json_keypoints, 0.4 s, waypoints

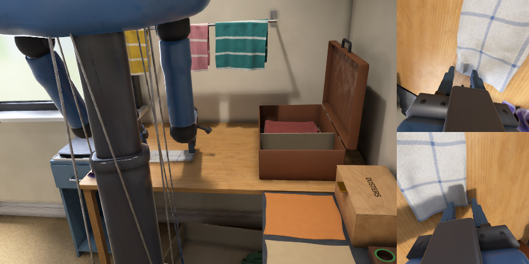R 463 -284 794, 34 -2 -94, 91 -24 34, 40. L 530 -44 794, 31 -15 -94, -91 25 -34, 40. Base. Camera -1080 -116 1516, 92 -12 -38, -16 -98 -8
{"right": {"points": [422.7, -281.0, 906.7, 436.3, -276.7, 783.9, 490.6, -291.2, 803.9]}, "left": {"points": [493.0, -26.1, 907.1, 502.6, -37.1, 784.3, 557.1, -51.8, 804.5]}, "base": [0.0, 0.0, 0.000]}

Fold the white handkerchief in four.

{"right": {"points": [401.9, -294.8, 962.3, 414.7, -289.7, 839.4, 469.2, -304.4, 859.0]}, "left": {"points": [481.9, -28.8, 959.6, 490.6, -39.1, 836.6, 546.1, -50.4, 856.1]}, "base": [0.0, 0.1, 0.000]}
